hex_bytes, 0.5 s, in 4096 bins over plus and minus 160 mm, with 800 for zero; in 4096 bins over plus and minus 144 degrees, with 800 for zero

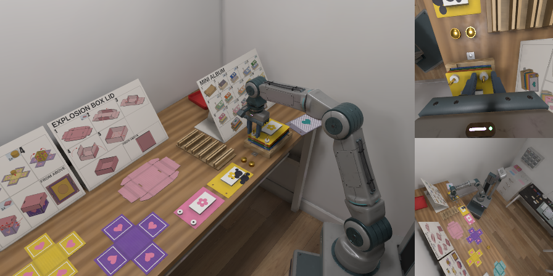R 158 846 1054, -1 100 0, -74 -1 67, 32. Base. Camera 924, -3 63 77, 100 5 0

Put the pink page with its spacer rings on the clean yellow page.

80C7FC712800800800614800800800
